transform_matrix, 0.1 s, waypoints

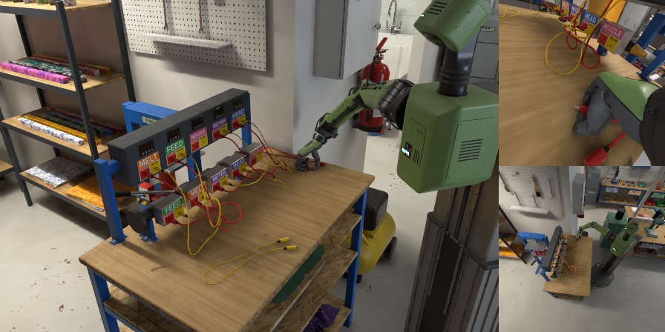R 157 -635 -4, 3 30 -95, 99 -10 0, 15, tips 17 26 106, 17 68 108, 6 44 75, -10 40 67. Base. Camera 718 812 855, -18 -86 -47, -97 22 -3
matrix: 0.100 0.994 0.031 0.157 0.947 -0.105 0.303 -0.635 0.305 -0.001 -0.952 -0.004; gripper: 0.015; thumb: 0.017 0.026 0.106; index: 0.017 0.068 0.108; middle: 0.006 0.044 0.075; ring: -0.010 0.040 0.067
base: 0.000 0.000 0.000

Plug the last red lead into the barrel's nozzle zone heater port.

matrix: 0.127 0.991 0.039 0.156 0.944 -0.132 0.303 -0.640 0.305 -0.001 -0.952 -0.004; gripper: 0.014; thumb: 0.018 0.026 0.106; middle: 0.007 0.043 0.075
